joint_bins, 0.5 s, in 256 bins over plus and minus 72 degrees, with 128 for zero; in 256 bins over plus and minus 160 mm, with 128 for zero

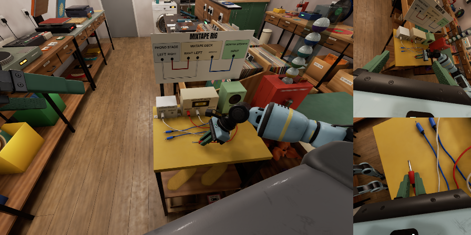R joints 56 62 -56 102 89 -57 -44, 464 -278 865, 18 52 -84, 94 -34 -1, 14. L joints 87 40 -33 135 -103 86 63, 408 97 1249, 53 -64 -56, -48 -77 42, 110. Torso joints 478. Base. Camera 139 -29 1402, 67 -25 -70, -35 -94 0

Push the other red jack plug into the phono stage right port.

135 111 126 136 71 122 226 0 128 128 128 128 128 128 128 255 128 128 128 128
